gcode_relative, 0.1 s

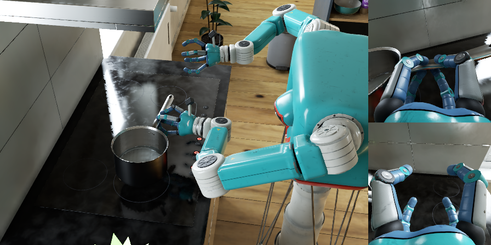R 491 -292 251, 99 13 -11, 2 -71 -70, 79, tips 0 -46 123, 46 0 122, 0 46 123, -46 0 123. L 537 -37 158, 98 -19 -6, -12 -80 58, 23, tips 0 20 119, 12 0 122, 0 -17 120, -10 0 122. Camera 257 1092 1132, 13 -75 -65, -99 -17 -1

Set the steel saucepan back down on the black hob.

T1 G91 G1 X0.0 Y0.0 Z0.0 A0.0 B0.0 C0.0 S79.1
T2 G91 G1 X0.5 Y2.5 Z13.1 A0.0 B0.0 C0.0 S7.8
